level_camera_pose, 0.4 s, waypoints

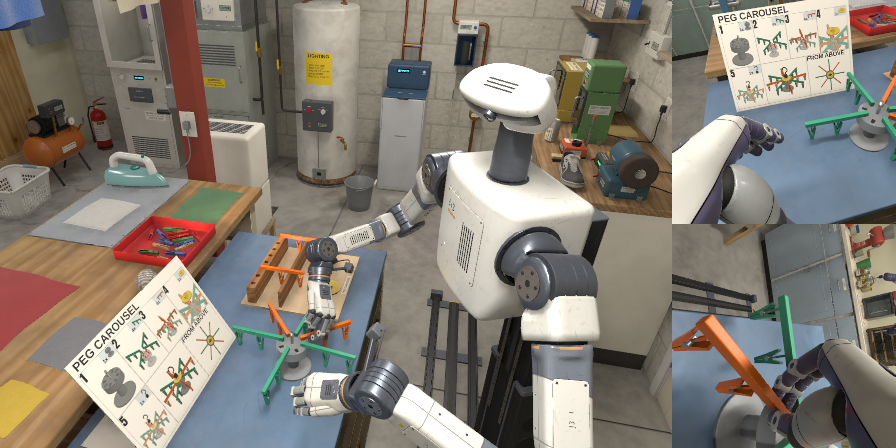R -55 915 978, -41 89 -21, 45 0 -89, 5, tips 15 37 124, 23 57 125, 6 57 125, -11 43 56, -22 42 51. L -7 788 667, 8 87 49, 99 -1 -16, 96, tips 15 12 123, 21 -106 124, 4 -106 125, -13 -107 122, -28 -104 102. Base. Camera 1016, 0 51 86, 100 -1 0
R486729494459589479545500411005t500500500i500500500m500500500r500500500l500500500 L498697417508587549599499484096t500500500i500500500m500500500r500500500l500500500 B500500500

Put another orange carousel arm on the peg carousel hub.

R486726495459589479545500411015t500494500i500506500m500506500l501500500
